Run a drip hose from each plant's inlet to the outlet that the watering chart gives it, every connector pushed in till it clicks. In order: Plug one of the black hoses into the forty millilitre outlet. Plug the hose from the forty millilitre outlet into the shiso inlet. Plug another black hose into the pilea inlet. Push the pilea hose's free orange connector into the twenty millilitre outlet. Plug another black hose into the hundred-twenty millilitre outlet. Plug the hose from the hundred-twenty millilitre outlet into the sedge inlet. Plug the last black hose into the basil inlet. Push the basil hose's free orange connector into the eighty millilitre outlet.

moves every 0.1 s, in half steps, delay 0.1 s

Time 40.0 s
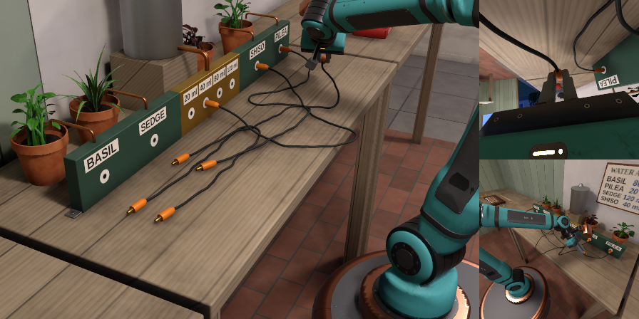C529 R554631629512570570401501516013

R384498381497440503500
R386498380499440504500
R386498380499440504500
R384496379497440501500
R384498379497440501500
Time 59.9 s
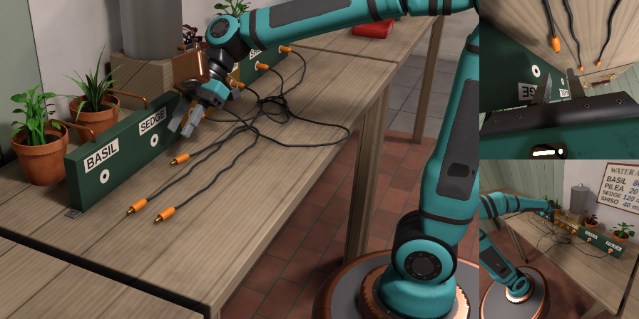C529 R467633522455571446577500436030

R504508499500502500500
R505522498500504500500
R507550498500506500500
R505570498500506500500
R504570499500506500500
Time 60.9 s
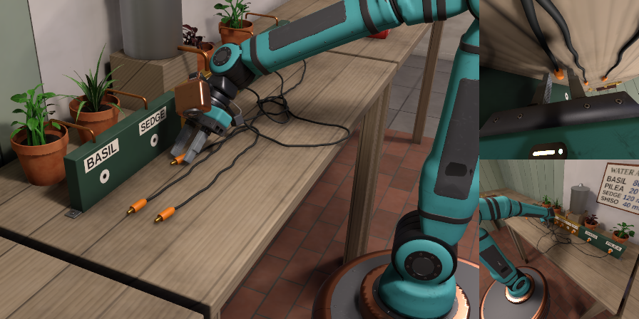C529 R467649521452571448574500433030

hold
R503498499500500500470
hold
hold
hold
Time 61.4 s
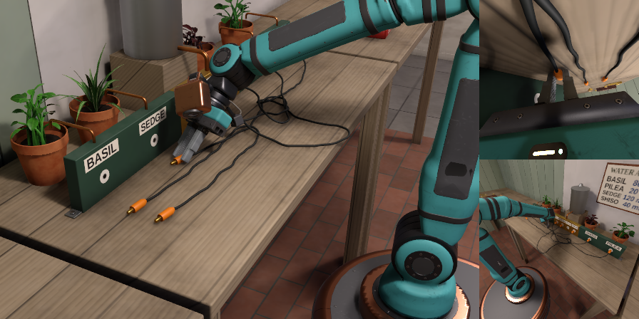C529 R467649521452571448574500433014

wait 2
R502486501
R502470501
R502440501500502500500
R501416498500508500500
R499414497500522500500
R499430497500536500500
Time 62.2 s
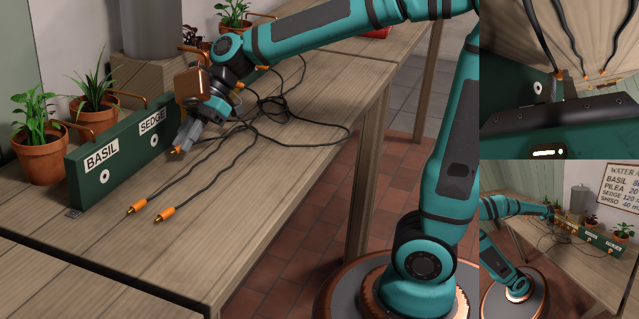C529 R467641521452571449573500431014

R497460497499552502500
R497480497499564502500
R497492497501566503500
R499494497502564501500
R499494497502558501500
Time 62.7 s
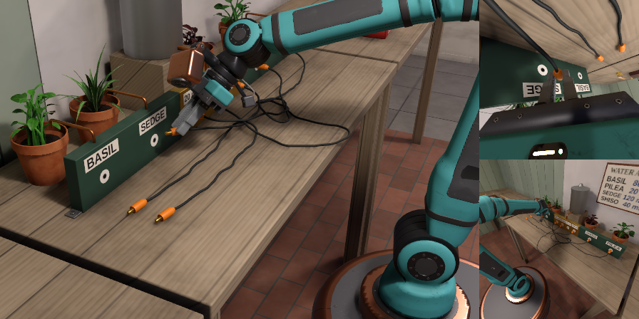C529 R466631521436571471541499409014

R499494497500552500500
R499494497499546502500
R501494498499544502500
R501496498500544500500
R501494498500544500500
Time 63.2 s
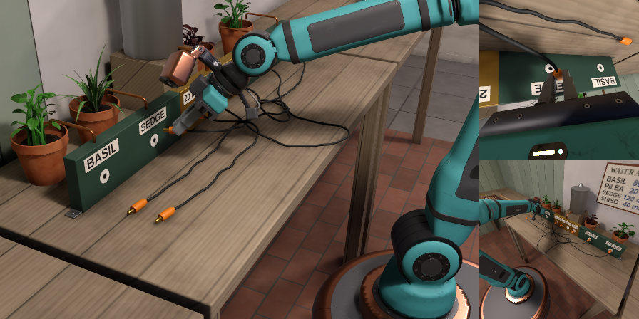C529 R466631520430571498502500400014

R500494500500544500500
R500494500500548500500
R500494500502550501500
R500494500502542501500
R500494500501526503500
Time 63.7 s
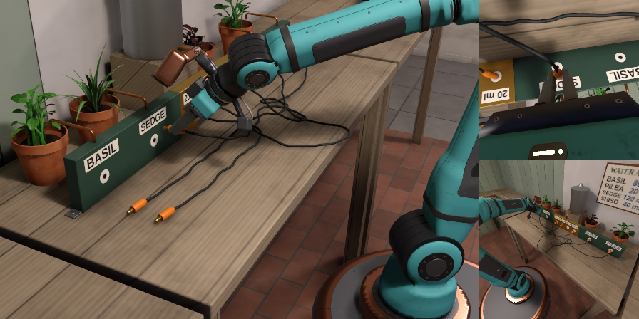C529 R466630520434571523467500406014

R502496501499512502500
hold
R502498501500502500500
hold
hold
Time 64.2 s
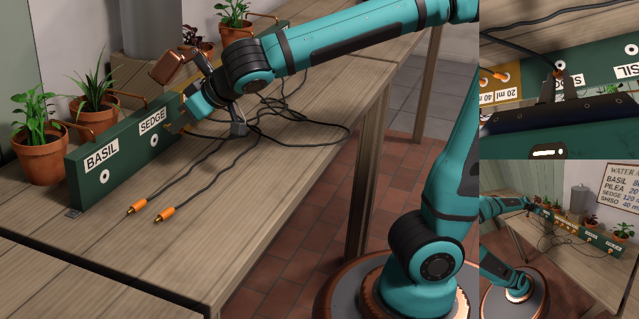C529 R465629520436571531456500410014

R500504500
R497514501
R490534505
R484548509
R481546510
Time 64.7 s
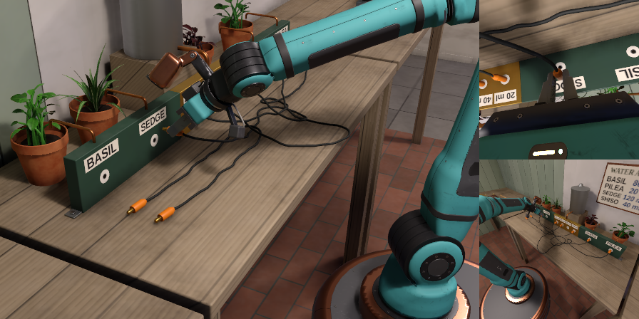C529 R465632520436571531456500410014

R481532510
R482516508
R481506510
R484498509
R487496508
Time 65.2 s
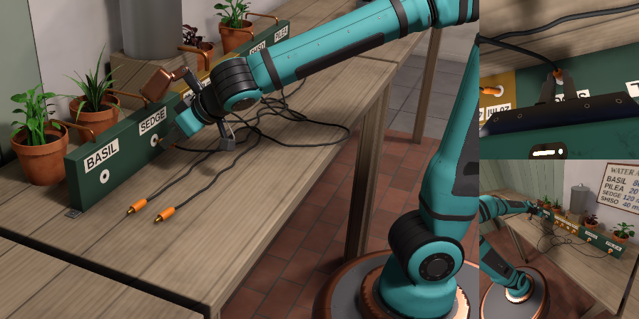C529 R460640523437571531456500410014

hold
hold
hold
R492498504
R487498506501500503500
R484498509
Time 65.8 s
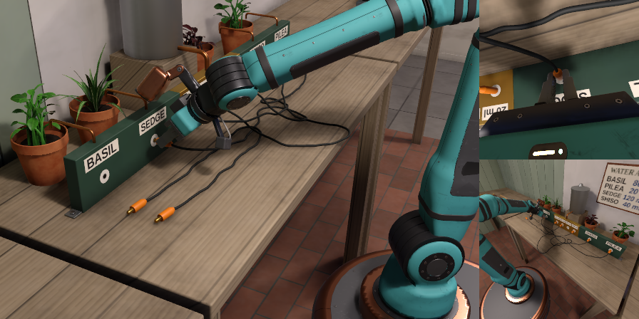C529 R458639524437571531456500410014

R485498507502500505500
R482498508
R481498510
R484498509
R482498508
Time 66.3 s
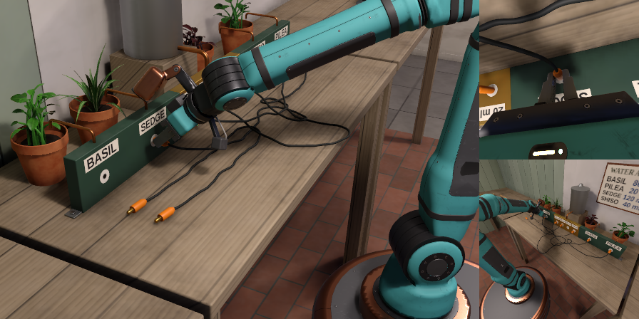C529 R456640524437570532455500411014

hold
hold
R487498506
R492498504501500503500
R499496502499500502500
R504496499
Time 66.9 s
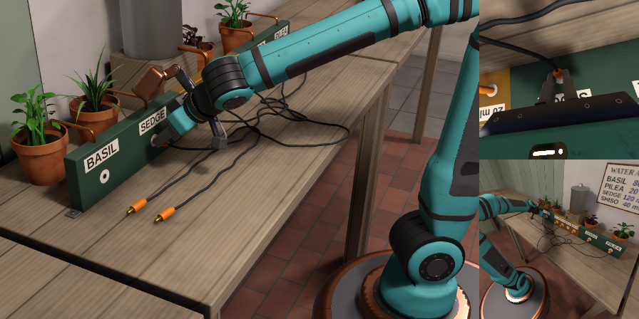C529 R456640524437571532455500411014

R504496499
R504496499500500500500
hold
hold
hold
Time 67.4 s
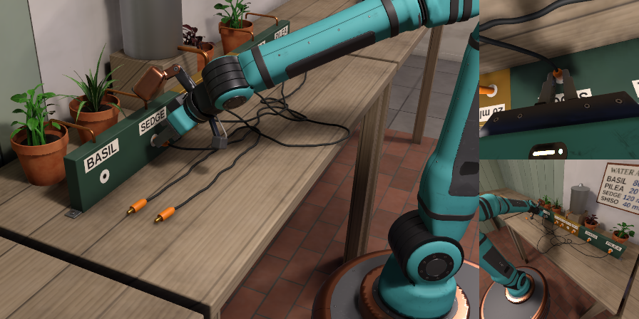C529 R456640524437571531455500410014

R503496499500500500516
R502496501
R504492499
R510484495
R522468487500498500500
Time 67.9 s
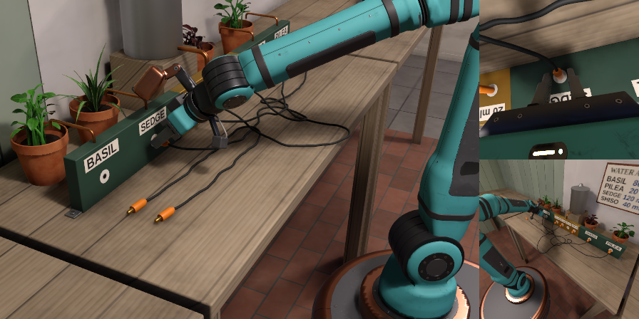C529 R457639524437571531456500410030

R530454477500492500500
R526456465500478500500
R513466452500464500500
R500482442500452500500
R490494439500444500500
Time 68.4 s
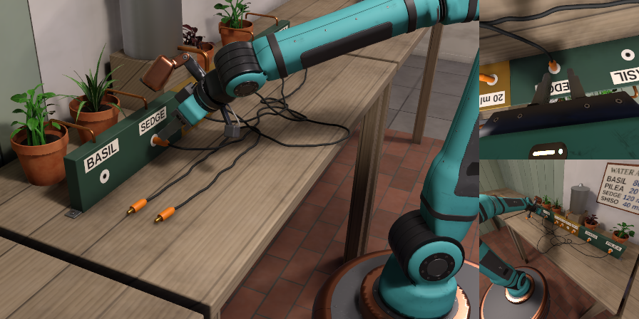C529 R461632518434571524466500406030

R486500440499442502500
R485502441499444502500
R486500444497446501500
R485500441498446499500
R485500441498444499500
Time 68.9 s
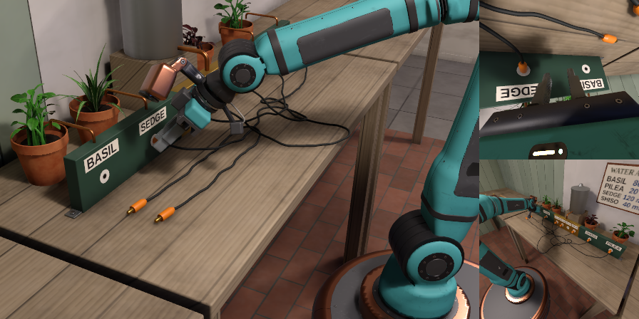C529 R458632505430571495508501400030

R485502437500440500500
R485502431499434502500
R484502426497430501500
R482502425498428499500
R484502428498430499500
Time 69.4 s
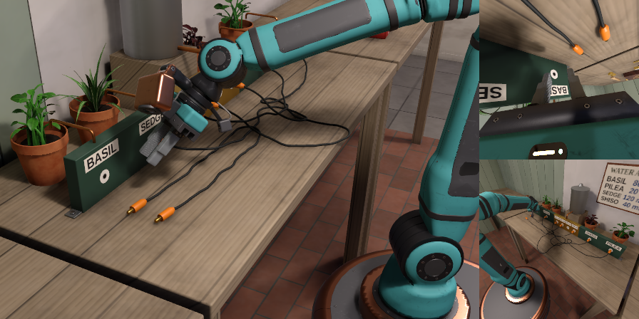C529 R454632490440571464553501415030

R484502433498436499500
R490502445498448499500
R494502464498464499500
R498498482498480499500
R500498494
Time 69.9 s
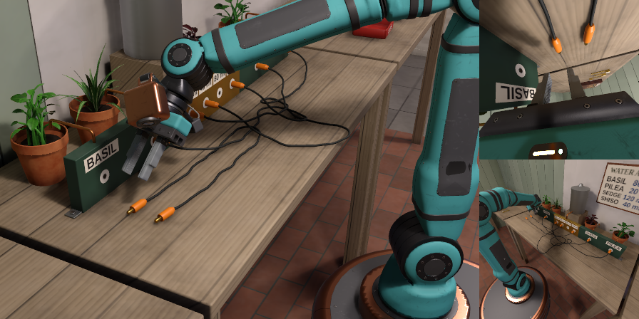C529 R451633477462571441584501446030

hold
hold
R504508501
R506522500
R506548500
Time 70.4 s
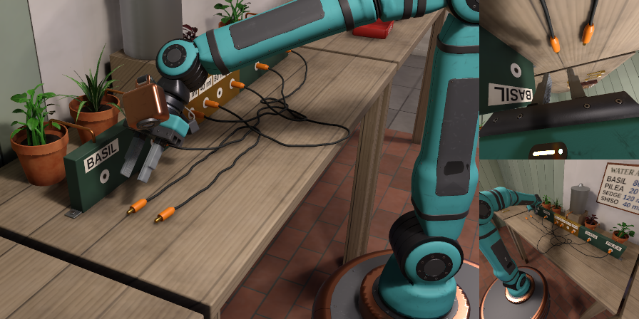C529 R451634476464571439586500449030

R506568500
R506570500
R504554501
R504530501
R502514501
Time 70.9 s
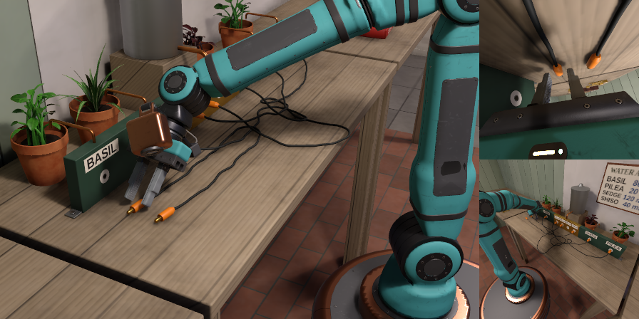C529 R452647476464571439586500449030

hold
hold
R502496501500500500470
hold
hold
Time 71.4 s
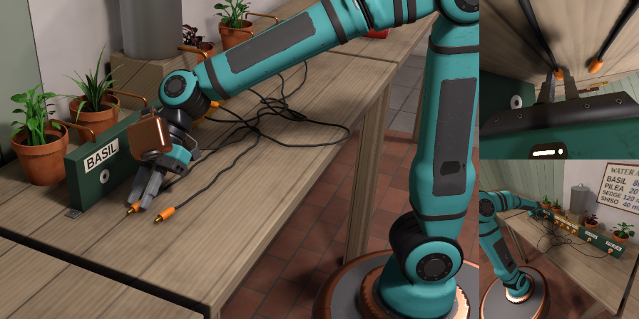C529 R452649476464571439586500449014

R504498501
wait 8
R504486501
R504470501
R502440501500502500500
R501416503502508501500
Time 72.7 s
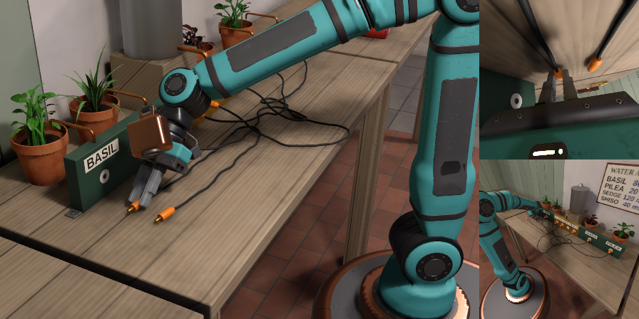C529 R452647476464571439586500449014

R499414504500522500500
R498430506499536502500
R494458506499552502500
R493478508499562502500
R493490508502564501500
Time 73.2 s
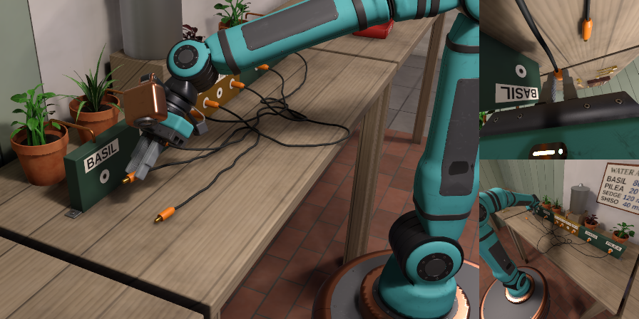C529 R451632477453571447574500433014

R495494509502562501500
R495494507502556501500
R497494508499552502500
R497496508499548502500
R497494508499546502500
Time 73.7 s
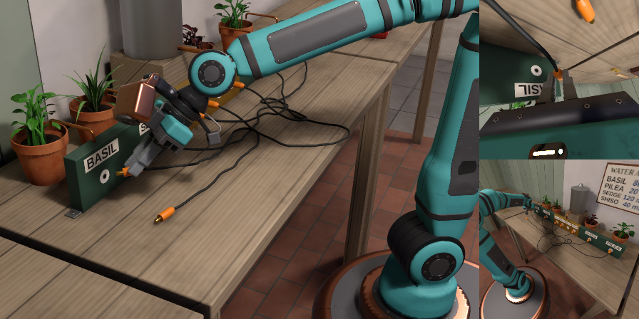C529 R449631479435571474537500407014

R497494508500546500500
R497494508500546500500
R497496508500550500500
R497494509500554500500
R495492509501558503500
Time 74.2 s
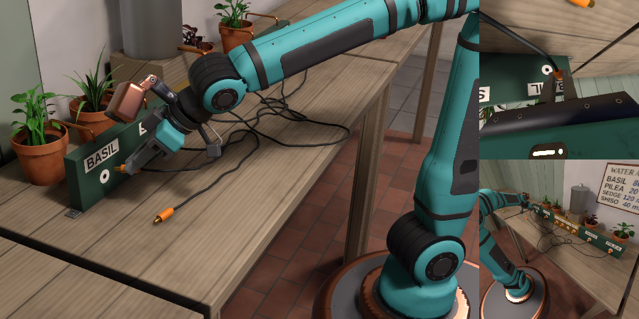C529 R448630480430571499502500400014

R495492509501560503500
R497494509501556503500
R499494508500542500500
R502496507500526500500
hold
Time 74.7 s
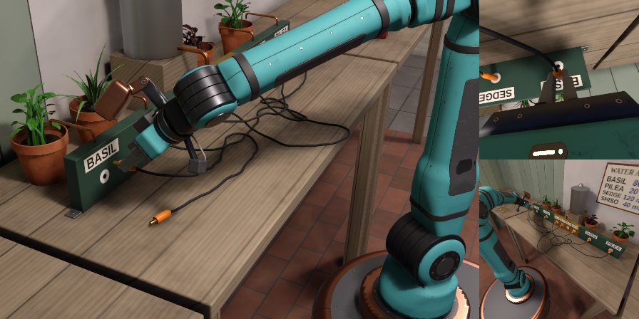C529 R447630482435571528460500408014

hold
hold
R500504500
R497514503
R489534507
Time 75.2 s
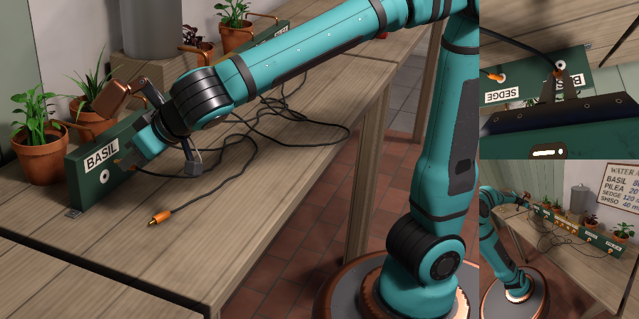C529 R447630482436571531456500410014

R483548511501500498500
R481546510
R481532510
R481516510
R481504512
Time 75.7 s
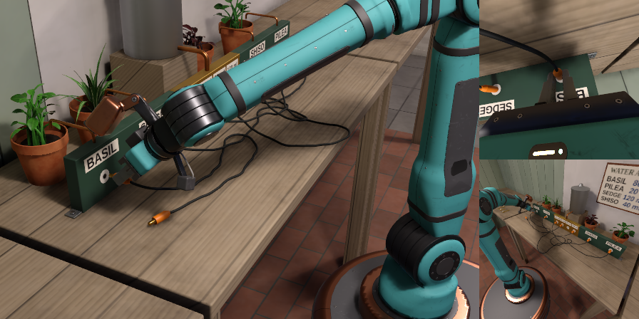C529 R443639484437571531456501410014

R483498511
R488496509
hold
hold
hold
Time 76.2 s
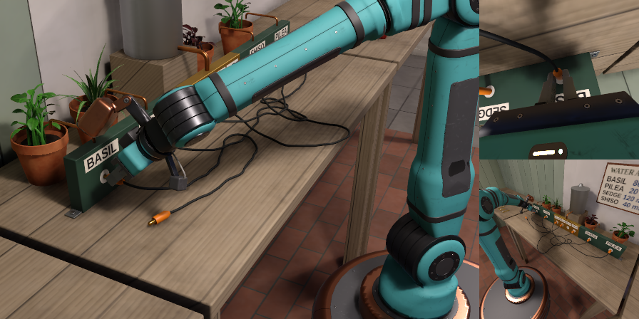C529 R440639485437571531456500410014

R492498505
R487498508501500504500
R484498509
R484498509502500505500
R481498510
R479498511
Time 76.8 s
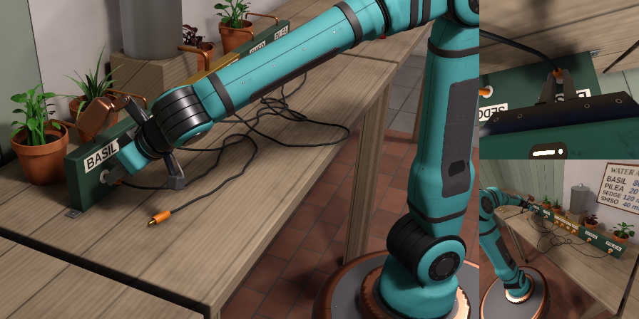C529 R439639486437571531456500410014

R479498511
R479498511
hold
hold
R487498508501500504500
R492498505
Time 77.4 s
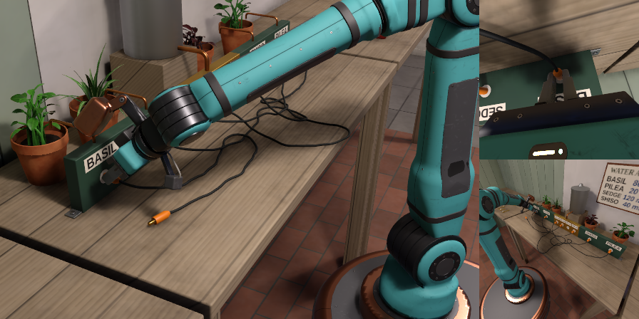C529 R438639486437571531456501410014

R499498502499500502500
R504498499
R504498499
hold
hold
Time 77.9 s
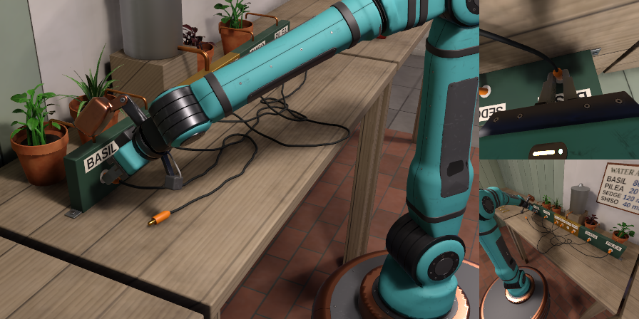C529 R438640486437571531456500410014

hold
R504498501500500500516
R502496501
R507490498
R512480496
R528464489498496499500
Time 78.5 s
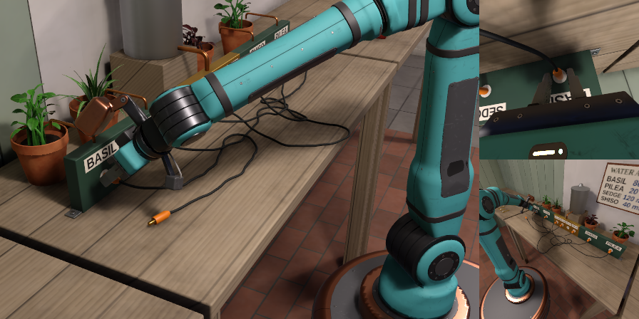C529 R438639486437571531456500410030

R540452483498490499500
R547454477500472500500
R548468475500456500500
R540486476501442498500
R538498478499438497500
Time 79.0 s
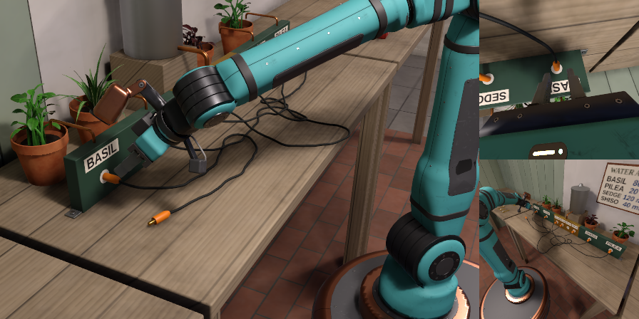C529 R446631481432571519474500403030

R533500480499438497500
R530502481498444499500
R527500484498448499500
R529502485500450500500
R529500485501450498500
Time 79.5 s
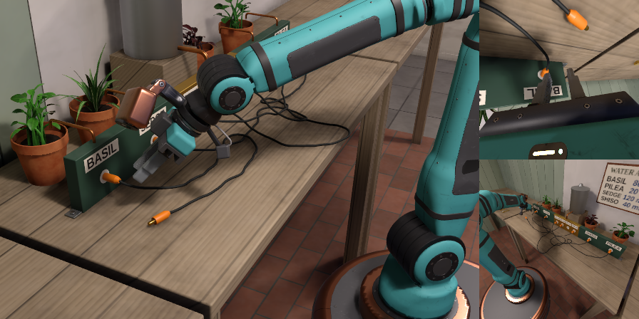C529 R453632477432572488518500402030

R530500483501450498500
R530500483501448498500
R533500480500442500500
R535500479498436499500
R538500478498432499500
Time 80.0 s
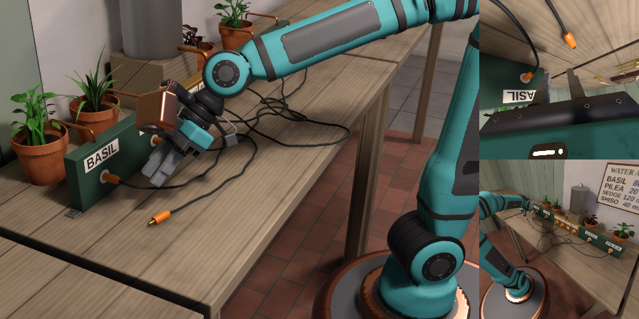C529 R460633473443573462556501417030

R535500479501436498500
R527500484501454498500
R516500491501472498500
hold
R504498499500494500500
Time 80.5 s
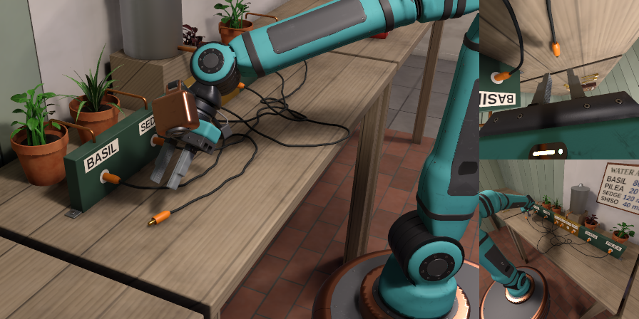C529 R465633470461573444582500443030

hold
hold
hold
R498508495497508501500
R495522490497514503500
R493550485495520502500
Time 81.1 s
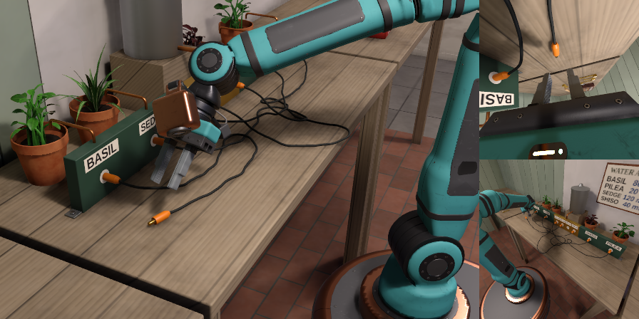C529 R465633470462573444583500444030

R492570487497520503500
R495570492497514503500
R499554496
R503530499
R502514501
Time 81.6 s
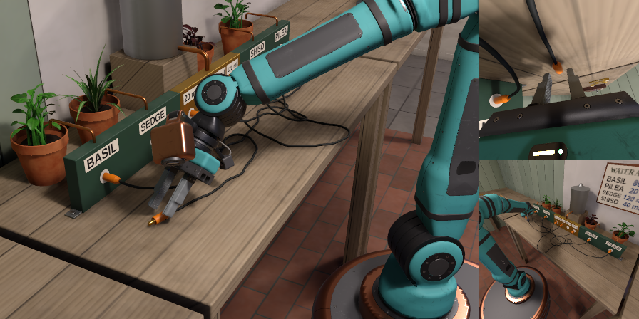C529 R464647467454571447575500434030

hold
hold
R502498501500500500470
hold
hold
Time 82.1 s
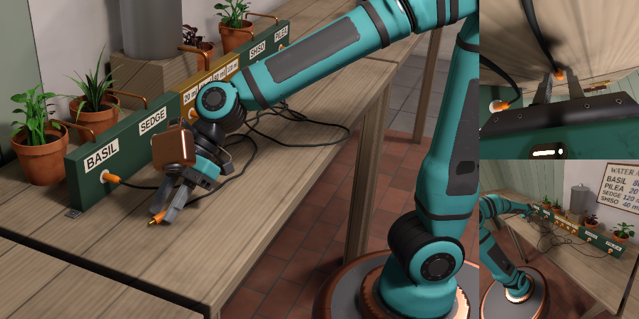C529 R463649467453571447575500434017

hold
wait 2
R502486501
R504470501
R504438506500502500500
R506414517500506500500
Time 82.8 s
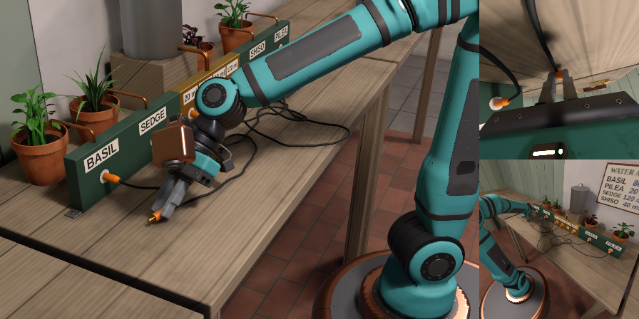C529 R464646467454571447575500434013

R515414548500514500500
R526434582500524500500
R537464616500536500500
R542482637502544501500
R544492648502548501500
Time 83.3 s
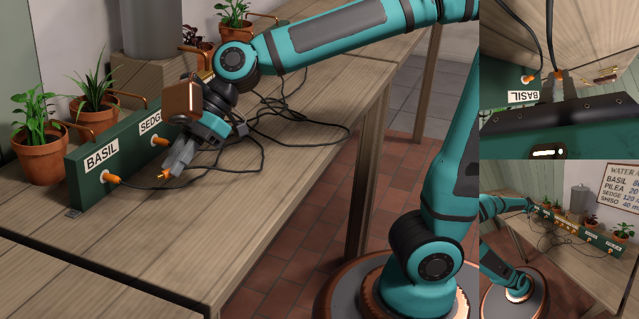C529 R468632483446571455563499423013

R545496651502548501500
R545496651502550501500
R545496651502550501500
R545496652503550499500
R545498652503550499500
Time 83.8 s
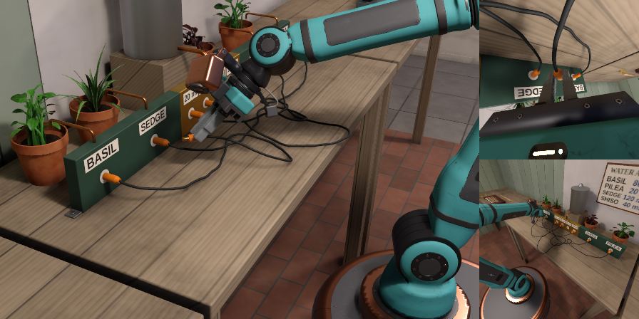C529 R478631516432570477531499405013

R545498652503550499500
R547496651502550501500
R547496651502548501500
R547496651503548499500
R546496653503550499500
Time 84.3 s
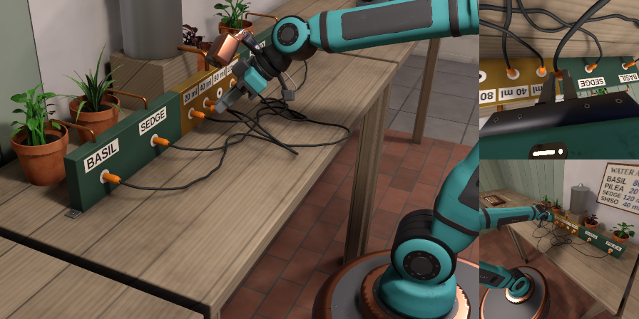C529 R488630550429570503494499400013

R547496651503550499500
R544496642503546499500
R540498625503540499500
R529498591503530499500
R518498556502520501500
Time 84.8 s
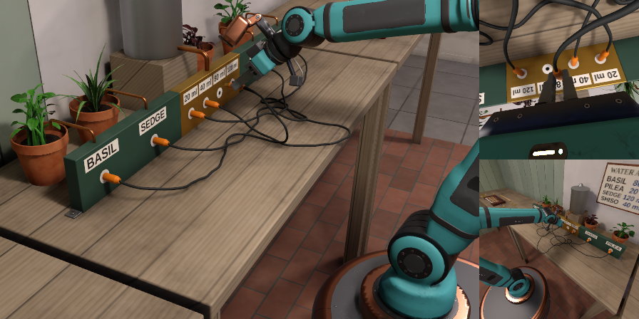C529 R497629581435571527461499408013

R508498524
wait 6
R501498498
hold
hold
hold
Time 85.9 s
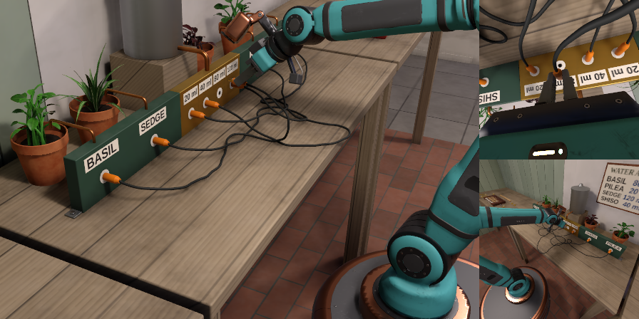C529 R498630586437571532455500411013

R500504500
R497514503
R489534507
R482546508
R479546510
R480534508
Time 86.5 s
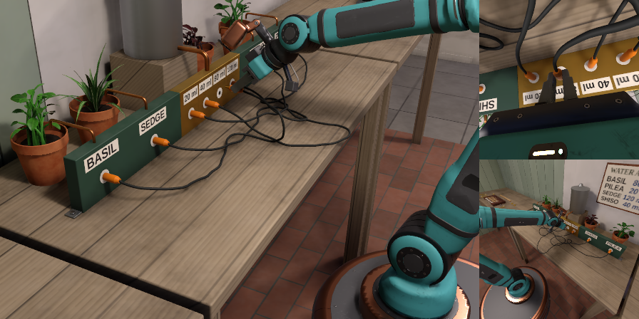C529 R496636587437571532455500411013

R482516508
R482504508
R482498508
R485498507
hold
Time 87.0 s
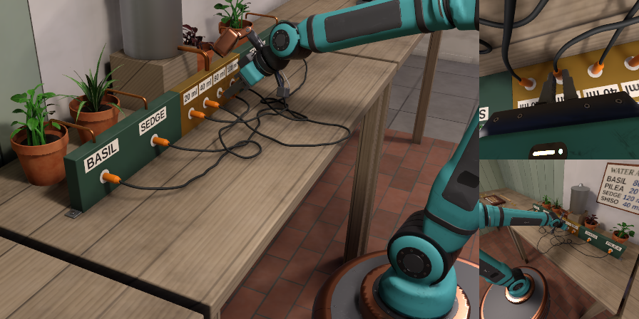C529 R491639589437571531455500411013

hold
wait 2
R492498504
R487498506501498503500
R485500507503498503500
R482500508502500505500
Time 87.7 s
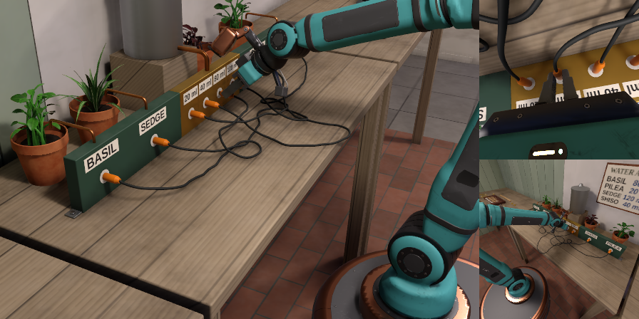C529 R490639590437571531456500410013

R479500510
R477500511502500505500
R482500508
R479500510
hold
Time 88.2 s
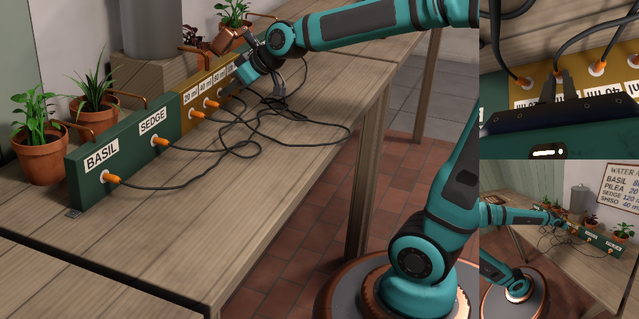C529 R489640590437571531456500410013

hold
R479498511503502503500
R477498511501502503500
R477500511502500505500
R477500511505496510500
R477500511505498510500
